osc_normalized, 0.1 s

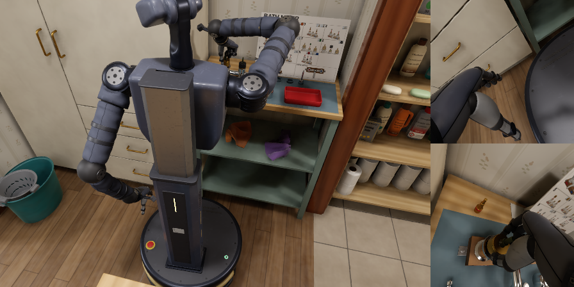R 571 -78 974, 0 0 -100, 89 -46 0, 21, tips 16 22 125, 14 73 125, 6 44 69, -10 40 61, -21 40 55. L 68 242 409, 0 0 -100, -100 0 0, 96, tips 15 12 123, 21 -106 124, 4 -106 125, -13 -107 122, -28 -104 102. Base. Camera -770 -229 1673, 72 10 -68, 16 -99 1

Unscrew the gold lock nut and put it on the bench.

[0.000, 0.000, 0.000, -0.002, 0.001, 0.321, 0.87, 0.000, 0.000, 0.000, 0.000, 0.000, 0.000, 0.000, 0.000, 0.000, 0.000, 0.000, 0.000, 0.000, 0.000, 0.000, 0.000, 0.000, 0.000, 0.000, 0.000, 0.000, -1.00, 0.000, 0.000, 0.000, 0.000, 0.000, 0.000, 0.000, 0.000, 0.000, 0.000, 0.000, 0.000, 0.000, 0.000, 0.000, 0.000, 0.000, 0.000]
